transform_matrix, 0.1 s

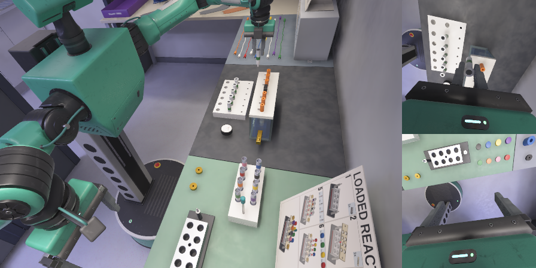R 381 -479 321, 0 0 -100, 0 -100 0, 110. L 585 352 239, -1 0 -100, 100 0 -1, 21. Base. Camera 680 -546 748, -30 61 -74, 95 28 -15
right matrix: 1.000 0.000 -0.002 0.381 0.000 -1.000 0.001 -0.479 -0.002 -0.001 -1.000 0.321; gripper: 0.110
left matrix: 0.000 1.000 -0.006 0.585 1.000 0.000 0.001 0.352 0.001 -0.006 -1.000 0.239; gripper: 0.021
base: 0.000 0.000 0.000

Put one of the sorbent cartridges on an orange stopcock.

right matrix: 1.000 0.000 -0.002 0.381 0.000 -1.000 0.003 -0.479 -0.002 -0.003 -1.000 0.321
left matrix: 0.000 1.000 0.002 0.617 1.000 0.000 0.001 0.330 0.001 0.002 -1.000 0.260; gripper: 0.000
base: 0.000 0.000 -0.001
